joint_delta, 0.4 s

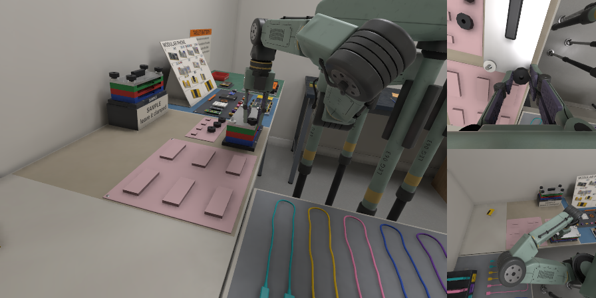R joints -46 115 56 143 -131 -89 -164, 406 -147 107, 0 0 -100, -87 50 0, 30. Torso joints 604. Base. Camera 867 466 381, -45 -76 -46, -88 47 9

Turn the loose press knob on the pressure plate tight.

R570406484501535412803492 B500500500
